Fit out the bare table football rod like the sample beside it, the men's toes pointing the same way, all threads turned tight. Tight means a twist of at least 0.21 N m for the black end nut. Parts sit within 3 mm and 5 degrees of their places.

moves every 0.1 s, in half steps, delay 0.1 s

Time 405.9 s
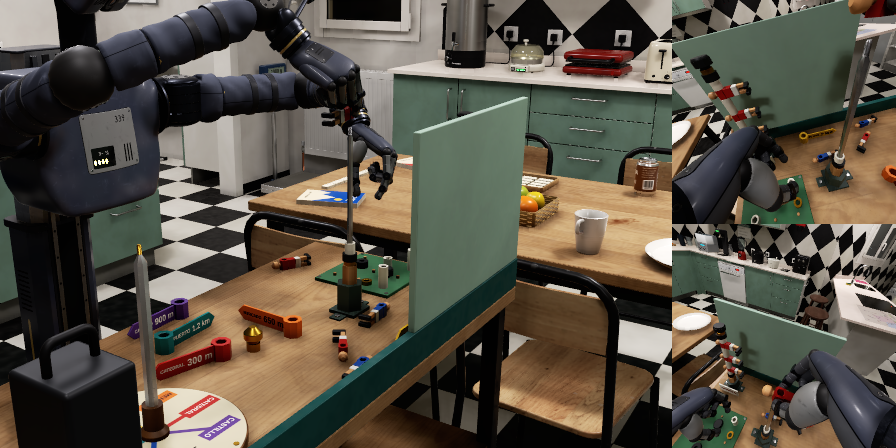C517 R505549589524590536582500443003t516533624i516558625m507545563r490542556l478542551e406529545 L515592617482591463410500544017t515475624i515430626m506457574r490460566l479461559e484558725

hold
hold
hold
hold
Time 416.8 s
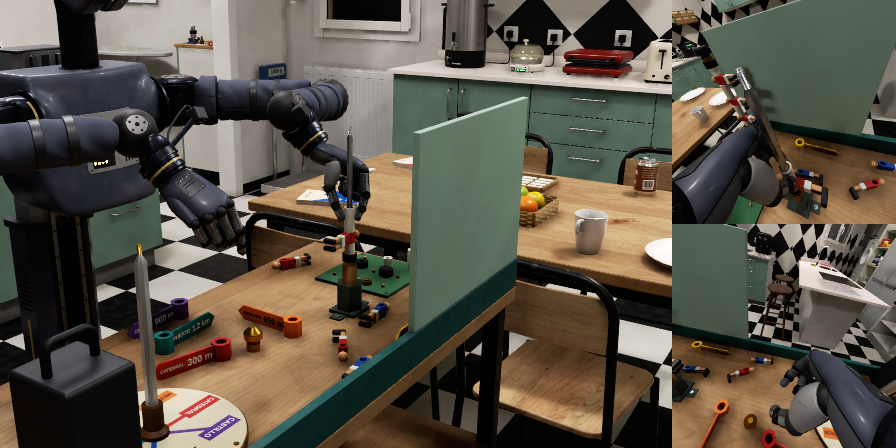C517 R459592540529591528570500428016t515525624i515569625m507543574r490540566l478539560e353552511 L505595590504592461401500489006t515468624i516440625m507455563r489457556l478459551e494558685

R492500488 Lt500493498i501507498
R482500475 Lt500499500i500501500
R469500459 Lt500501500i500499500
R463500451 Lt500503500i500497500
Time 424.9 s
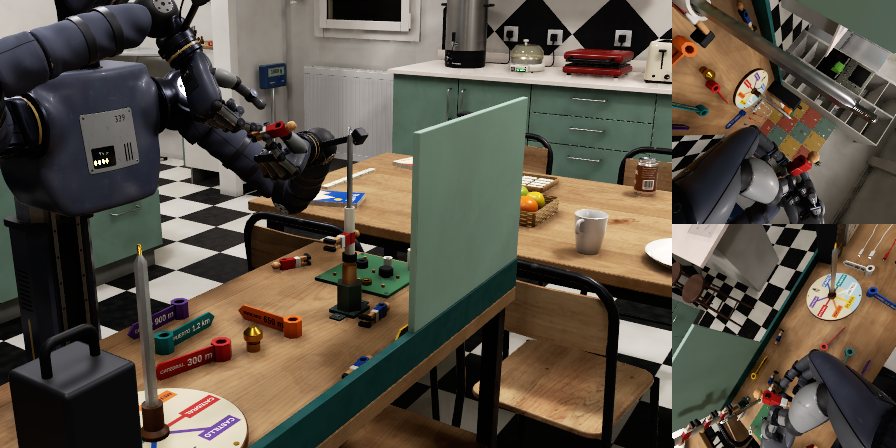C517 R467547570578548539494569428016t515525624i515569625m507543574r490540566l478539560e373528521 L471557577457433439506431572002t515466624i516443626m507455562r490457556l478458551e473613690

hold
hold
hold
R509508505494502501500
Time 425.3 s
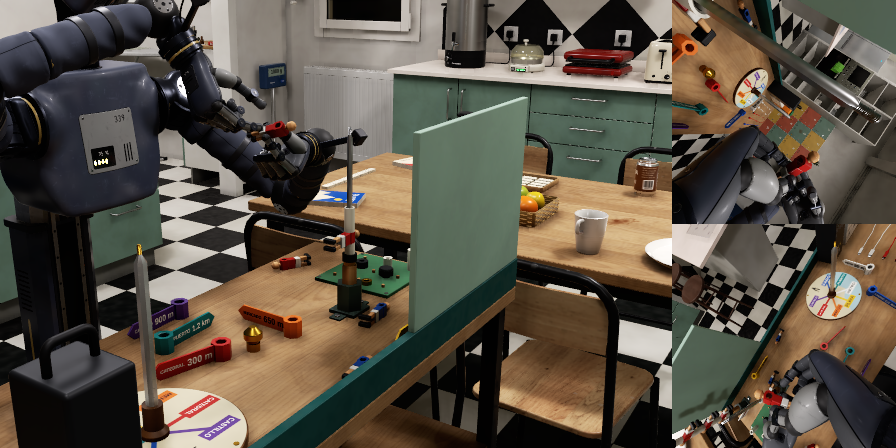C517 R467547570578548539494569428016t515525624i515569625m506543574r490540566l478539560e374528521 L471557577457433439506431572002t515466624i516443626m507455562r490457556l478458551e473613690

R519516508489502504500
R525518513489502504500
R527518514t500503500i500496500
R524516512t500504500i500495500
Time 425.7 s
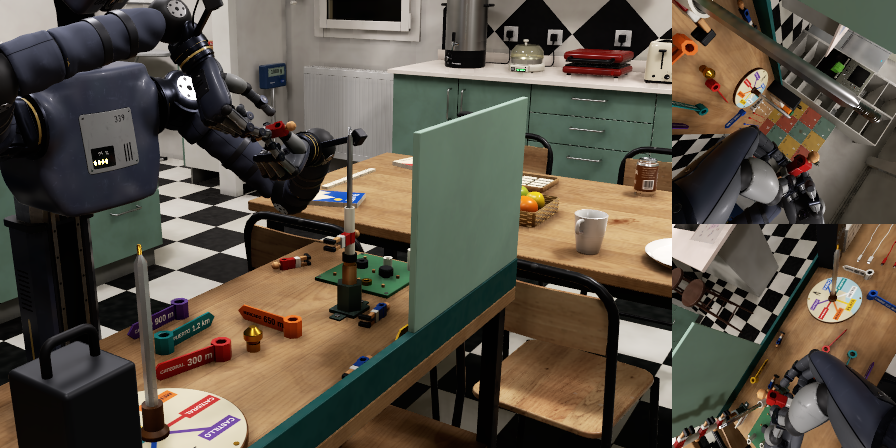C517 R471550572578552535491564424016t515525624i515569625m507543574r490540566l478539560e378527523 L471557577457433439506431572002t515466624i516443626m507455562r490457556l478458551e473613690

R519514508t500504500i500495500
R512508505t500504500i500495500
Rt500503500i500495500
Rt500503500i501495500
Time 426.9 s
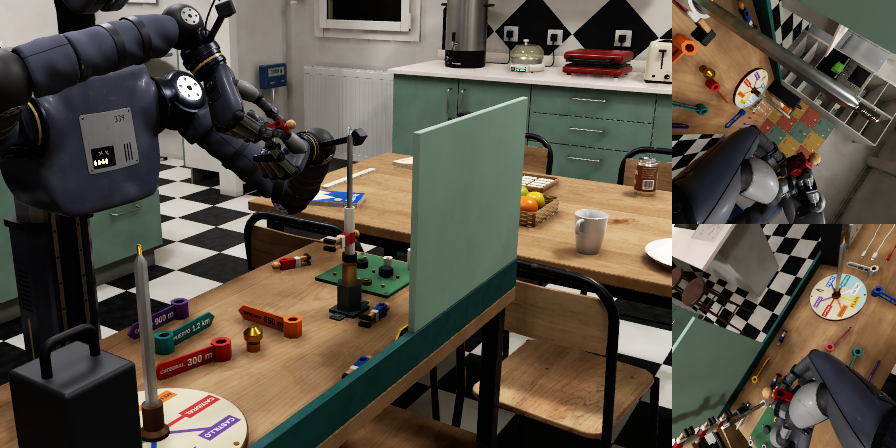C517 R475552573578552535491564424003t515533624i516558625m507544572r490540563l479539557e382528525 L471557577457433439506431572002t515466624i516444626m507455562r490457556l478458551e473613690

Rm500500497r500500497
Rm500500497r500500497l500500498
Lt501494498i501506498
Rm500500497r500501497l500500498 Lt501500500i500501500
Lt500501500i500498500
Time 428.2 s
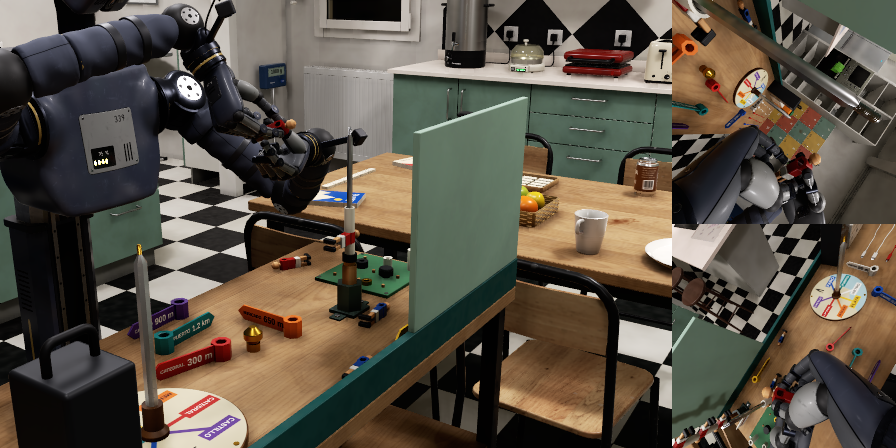C517 R475552573578552535491564424003t516533624i517558625m507545562r490542556l478541551e382528525 L471557577457433439506431572015t515474624i515432625m507457568r490459561l478460555e473613690

L513520519m500500502r500500503
R503498503494496501500 L522530533501500493500m499500502r500500502
R513496506489486501500 L531532544505502481500m499500502l500500501
R524492512480472502500 L535524549511504468500r500501501
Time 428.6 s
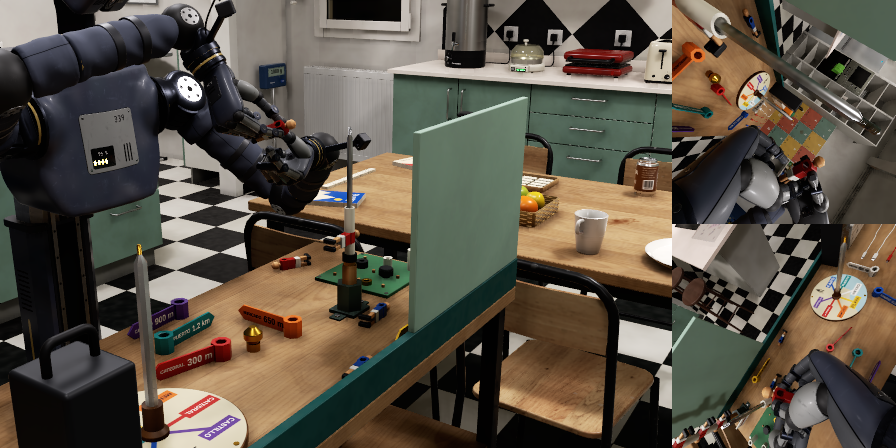C517 R476552573577553536493562422003t516533624i517558625m507545562r490542556l478541551e383527526 L474562582454436439504430571015t515474624i515432625m506457573r490459565l479461559e471614696

R534488515470458501500 L536510548517504454500r500501501
R541484516465450502500 L533500545520504444500m500500501
R544482518463448501500 L531498544523506441500
R543482520463448501500 L530498545523506441500
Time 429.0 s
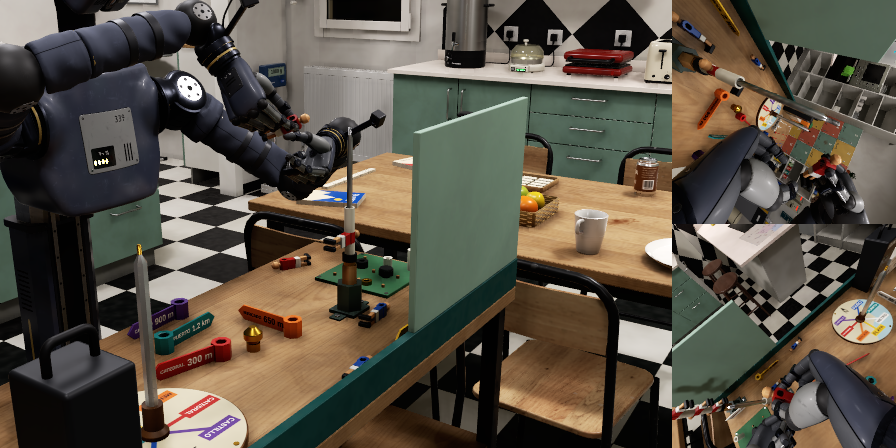C517 R482550577565562544515547413003t516533624i517558625m507545562r490542556l478541551e386527528 L480565591437459434483424563015t515474624i515432625m506457574r490460566l479461560e477606702

R542482522463448501500 L531498544523506441500
R542482522463448501500 L528496544521506443500
R542484522463448501500 L527496543520506441500
R543484523463448501500 L525496542521506440500
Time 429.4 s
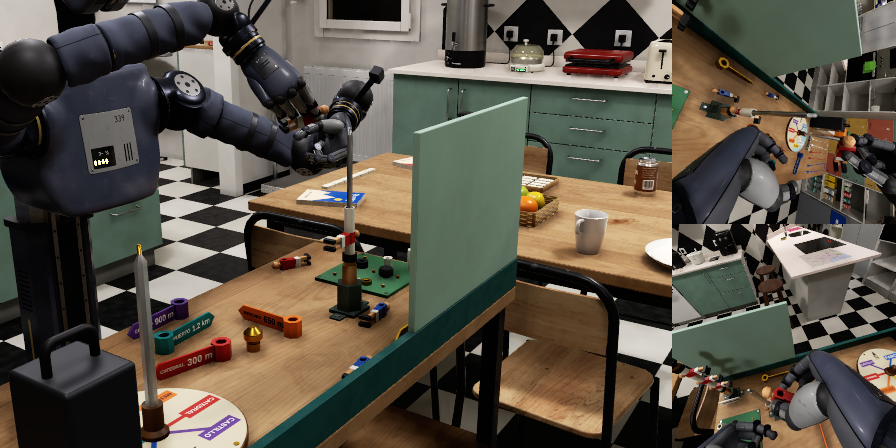C517 R492547582543577547552521417003t516533624i517558625m507545562r490542556l478541551e394525535 L487566601425506434450431551015t515474624i515432625m506457574r490460566l479461560e484590708

R543482523463448501500 L525496542523506441500
R541490523469454500500 L524498543521504443500
R536502522476466501500 L522500542521504443500
R532516518484480500500 L521498541521506440500
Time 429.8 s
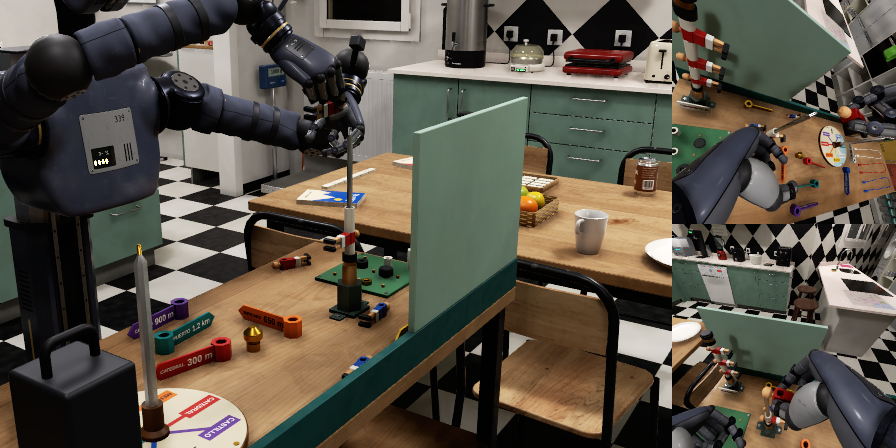C517 R499544586528587540577505436003t516533624i517558625m507545562r490542556l478541551e400524541 L493567610432543440427448545015t515474624i515432625m506457574r490460566l479461560e486582711

R527526514493490499500 L521498541521506440500
R519524508 L521500541521506443500
R507512504 L519502539521506443500
R502502501 L515502536519504448500
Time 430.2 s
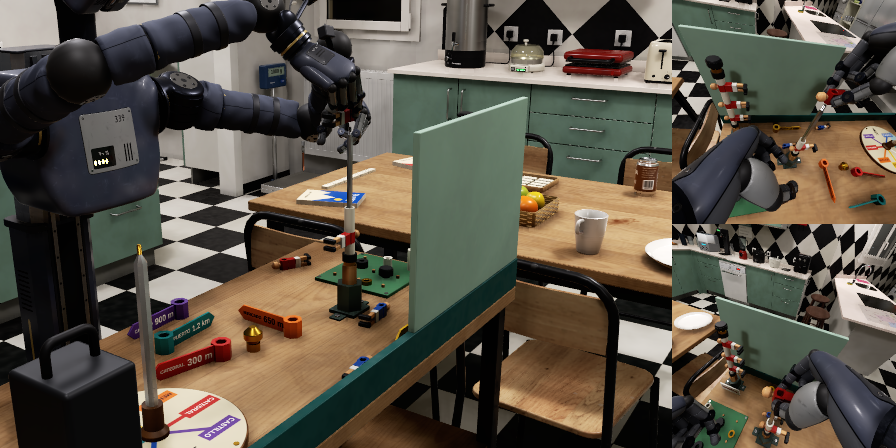C517 R505549589524590536583501444003t516533624i517558625m507545562r490542556l478541551e405527545 L499569620461580454411481542015t515474624i515432625m506457574r490460566l479461560e485574718

L511500527515502460500
L507500516509502476500
hold
hold
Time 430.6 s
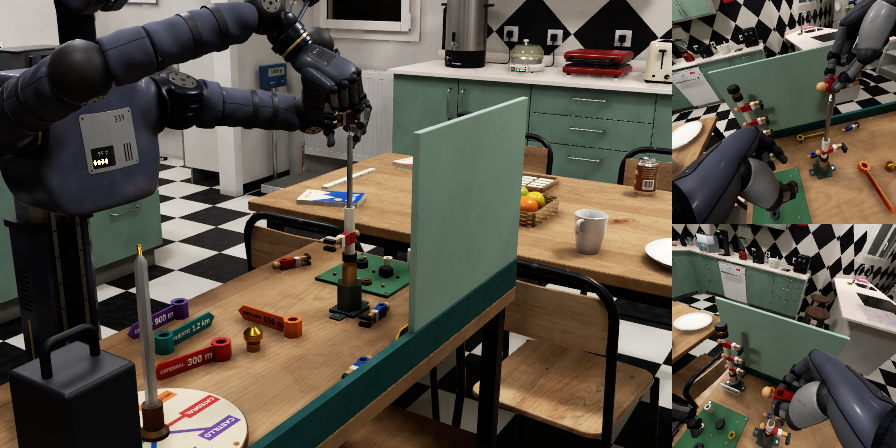C517 R505549589524590536582501443003t516533624i517558625m507545562r490542556l478541551e405527545 L502569626482591463410500543015t515474624i515432625m506457574r490460566l479461560e484572721

hold
L500500500500500500500
hold
hold
R497502500496506502500t503512496i501489496r500501500
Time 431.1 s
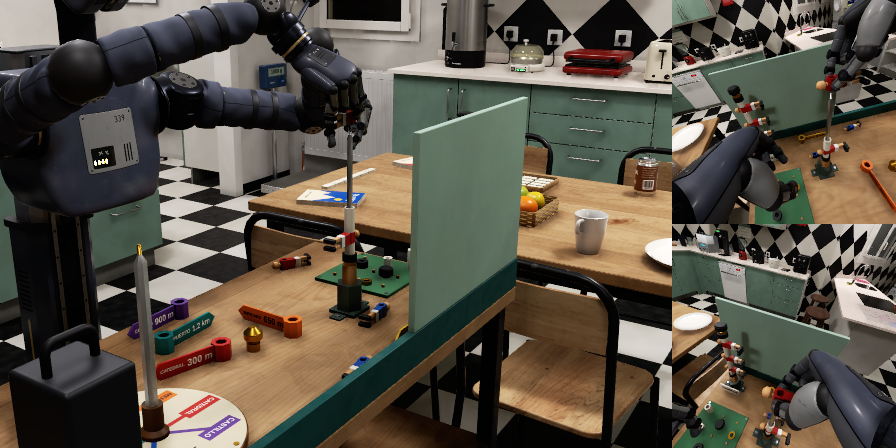C517 R505549589524590536582501443003t516533624i517558625m507545562r490542556l478541551e405527545 L502570626482591463410500543015t515474624i515432625m506457574r490460566l479461560e484572721

R497506500495512503500
R497514503495508503500
R499524502
R498530499t500511497
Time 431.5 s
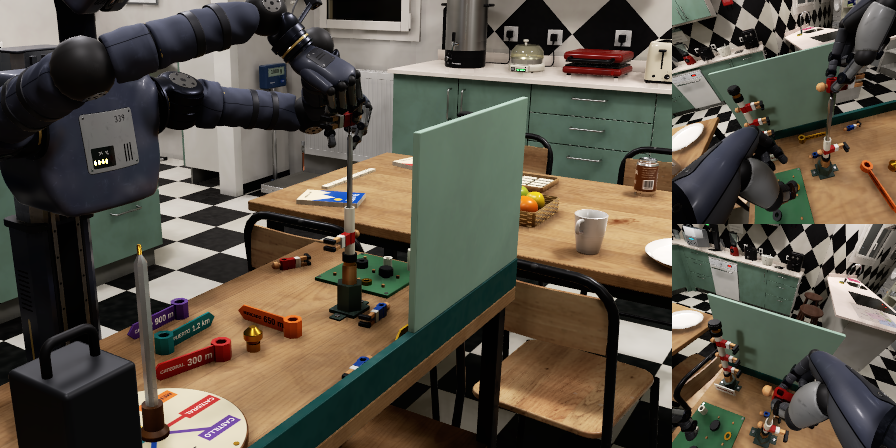C517 R505552589524592532579500439003t517533624i516558625m507545562r490543556l478541551e406526546 L502570626482591463410500543015t515474624i515432625m506457574r490460566l479461560e484572721

R500534497
R498542499 L498498499
R500554500
R500576500
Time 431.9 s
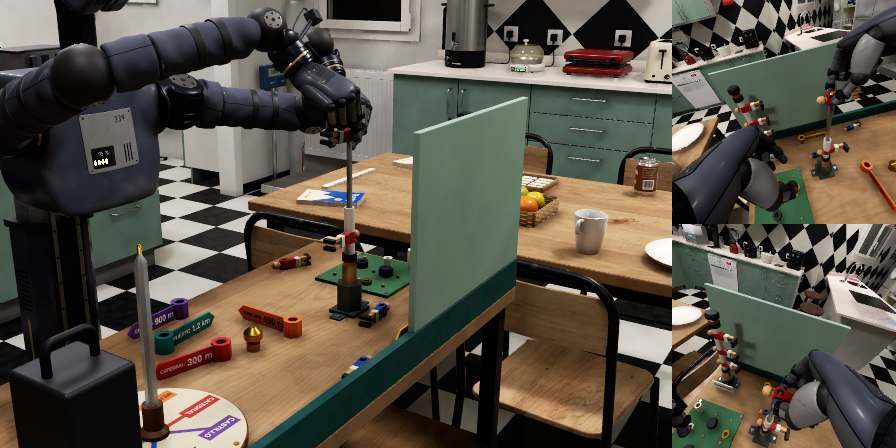C517 R505560589524592532579500439003t516533624i516558625m507545562r490543556l478541551e406530544 L502569626482591463410500543015t515474624i515432625m506457574r490460566l479461560e484572721

R500596500
R500598500e503536487
R498588499
R498564499
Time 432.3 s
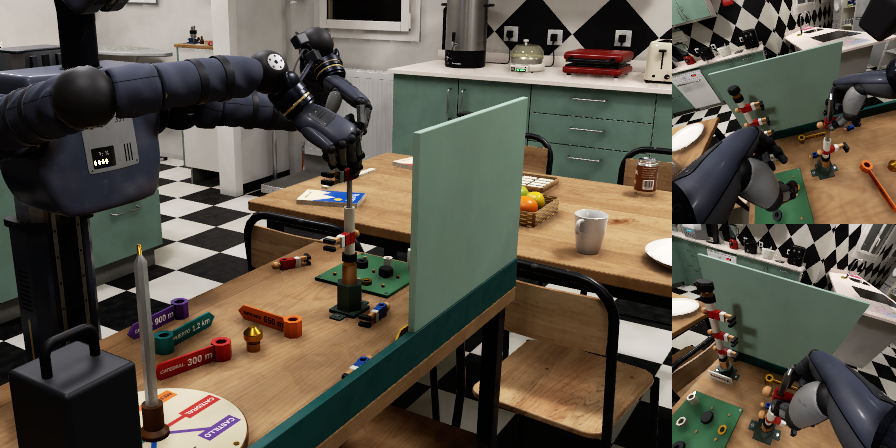C517 R505577589524592532579500439003t516533624i516558625m507545562r490543556l478541551e407536542 L502569626482591463410500543015t515474624i515432625m506457574r490460566l479461560e484572721

R499542502
R499520502
hold
R500500500
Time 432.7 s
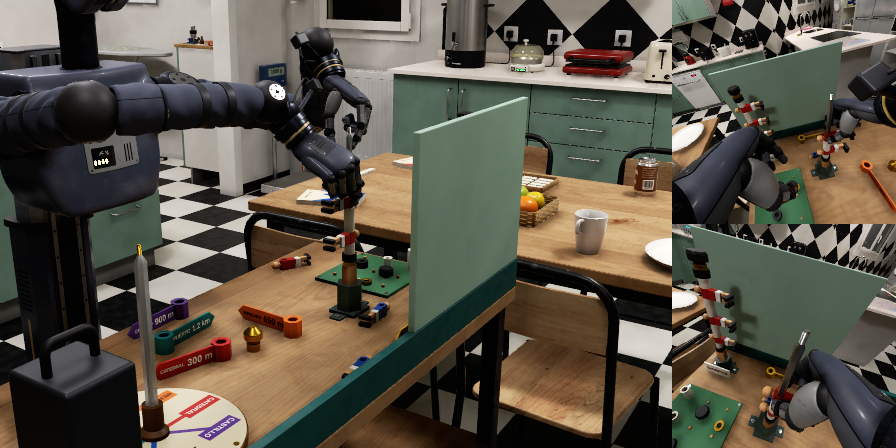C517 R505587589524592532579500439003t516533624i516558625m507545562r490543556l478541551e407541541 L502569626482591463410500543015t515474624i515432625m506457574r490460566l479461560e484572721

hold
hold
Rt500509497i501492497 L509516505500496500500t500501500i500499500
Rt500503499i500497499 L520534511500492500500
Rt500499500i500501500 L533556520500486500500
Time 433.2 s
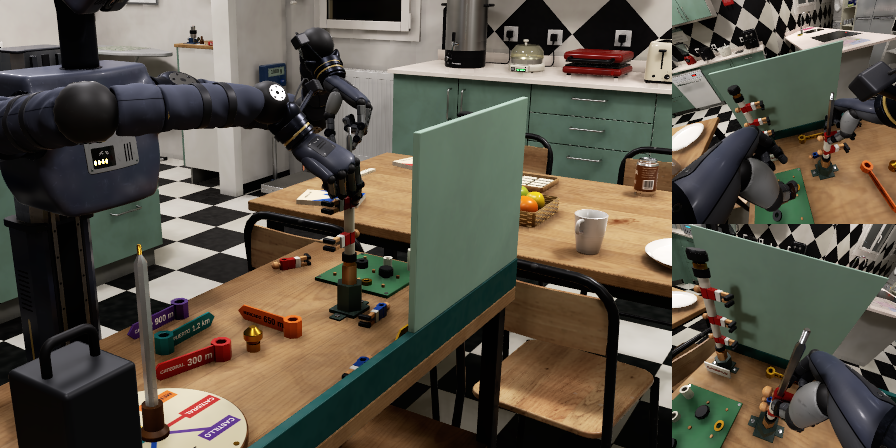C517 R505587589524592532579500439004t516533624i516558625m507545562r490543556l478541551e408541541 L503571626483591463409500542015t515474624i515431625m506457574r490460566l479461560e484572722

Rt501498500i500502500 L545572524500482500500
Rt501497500i500503500 L551580526500480500500
R497496497t500496500i499504500 L552582528501480498500
R490484487i499506500m500499505r500500503l500499503 L550582528501478498500
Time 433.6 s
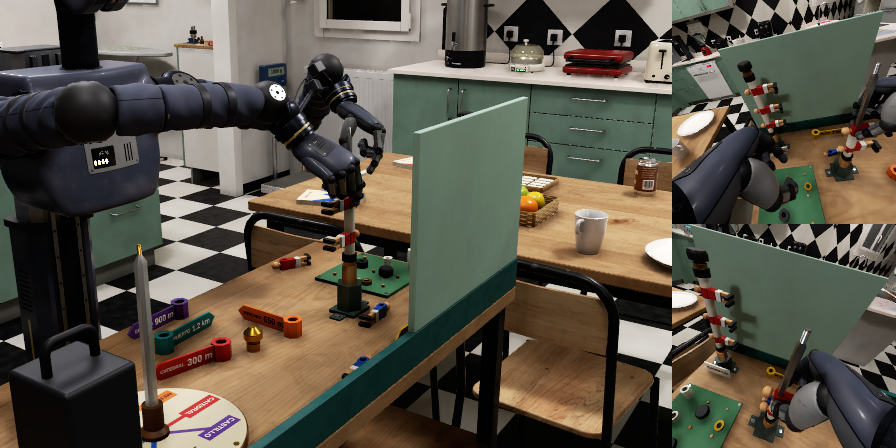C517 R505587589524592532579500439007t516530624i516561625m507545562r490543556l478541551e408541541 L512585631487591461405500531017t515475624i515431625m506457574r490460566l479461560e479574730

R480468473t499497500m500499504r500499504 L550582528501478498500e482502522
R464454455500502500500t499497500i500505500m500499507r500498507l501498506 L551582526501478498500e486504517
R449448440m500500504l501499503 L549582525500480500500
R435458425500504500500r500501503 L549580525502480501500
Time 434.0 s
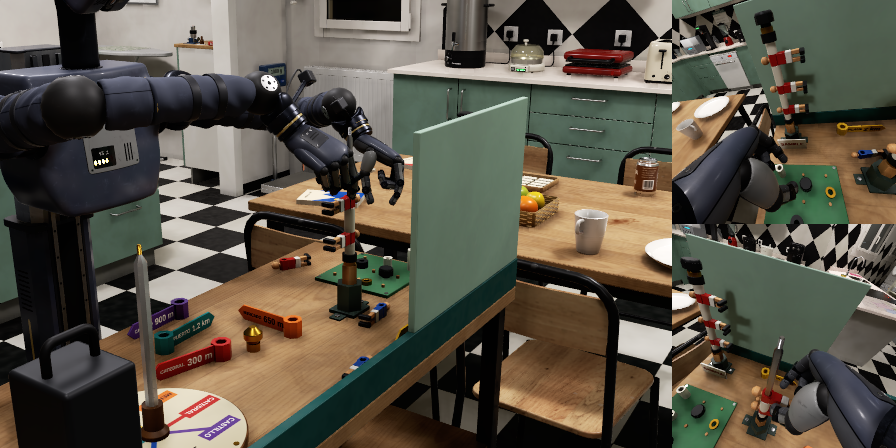C517 R499580582525592532579500439015t515526624i515568625m507543569r490541562l478539556e399537534 L525605637494592460401500514017t515475624i515431625m506457574r490460566l479461560e474576735

R426472420500506500500t500499500i500501500m500500502r500500502l500500502 L546576525503480500500
R423482421500508500500r500500502 L537562521501484498500
R421484419500508500500m499500502 L525544513501488498500
R421484419502508501500m499500502r500499501l500500502 L512520507
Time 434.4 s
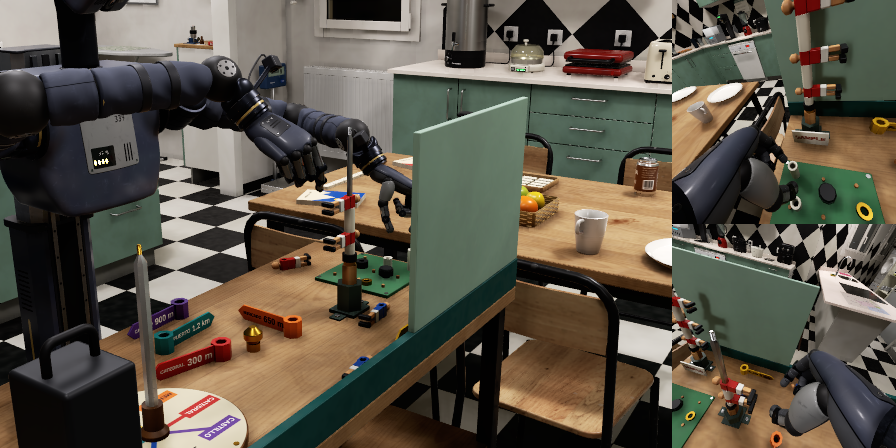C517 R486575567526591531576500435016t515525624i515569625m507543571r490541565l478539558e386535524 L534619642498592461400499503017t515475624i515431625m506457574r490460566l479461560e473580734

R420484421502508501500m500500502 L503506503
R420484421500508500500m500500502l501500501
R424486422500508500500e408504476
R440488438499506502500
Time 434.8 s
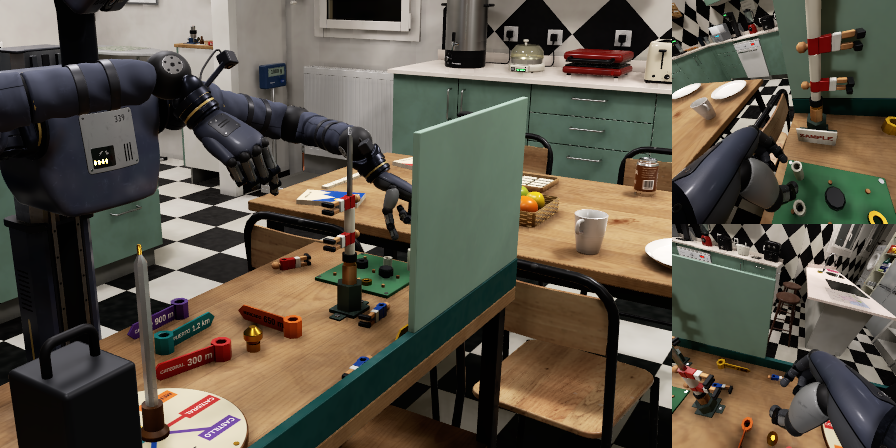C517 R468571550529591529572500431017t515525624i515570625m506543573r490540566l478539559e365537515 L536622643500592461400500500017t515475624i515431625m506457574r490460566l479461560e473581734

R458492457499504502500
R478496479
hold
hold
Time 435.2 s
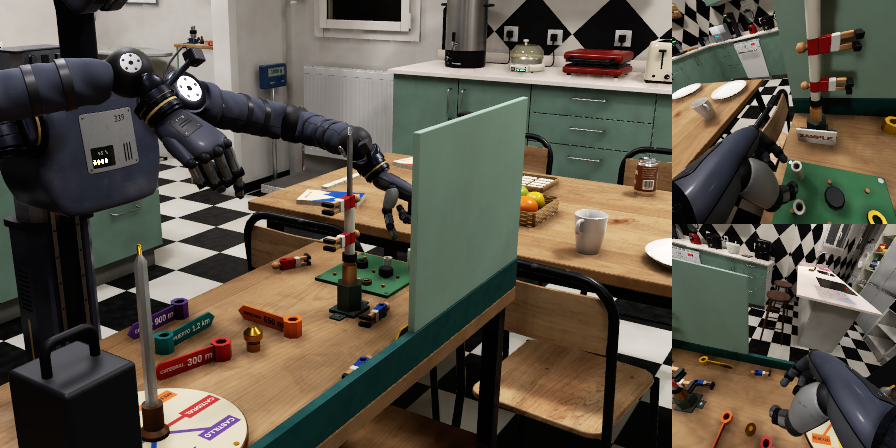C517 R458569540529591528570500428017t515525624i515570625m506543574r490540566l479539559e353538513 L535622643500592461400500500017t515475624i515431625m506457574r490460566l479461560e473581734

hold
L505510494
L510522485
R501500498 L514534480
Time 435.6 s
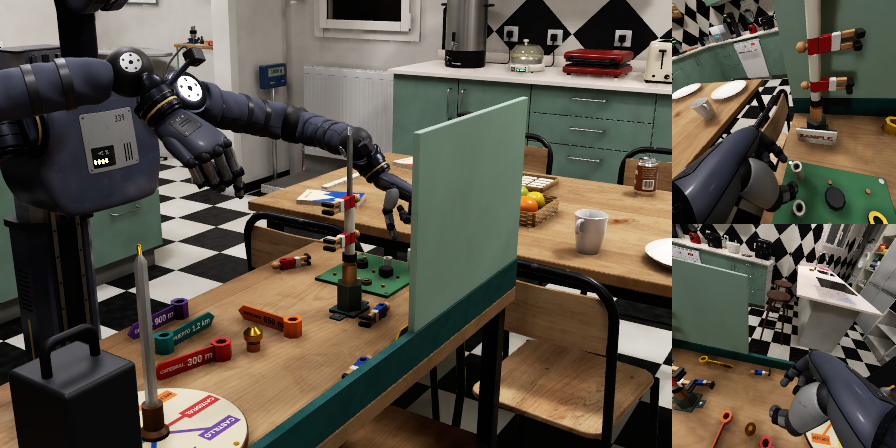C517 R459569540529591528570500428017t515525624i515570625m506543574r490540566l479539559e353538513 L536623642500592461400500500017t515475624i515431625m506457574r490460566l479461560e474581733

R501500498 L515536481t500496500i500503500
L509534489t500495500i500504500
L504526495i500504500
L500516500t500496500i500504500
